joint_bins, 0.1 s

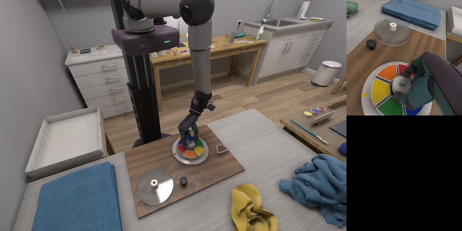R joints -11 90 14 92 79 -57 36, 464 27 65, 41 -4 -91, -12 -99 -1, 19, tips 15 23 124, 15 69 125, 6 45 63, -10 42 56, -22 42 51. Torso joints 950. Base. Camera 849 -267 638, -68 36 -64, 50 87 -3

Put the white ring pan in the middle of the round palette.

128 129 128 127 128 128 128 11 128 128 128 128 128 128 128 128 128 128 128 128 128 128 128 128 128 128 128
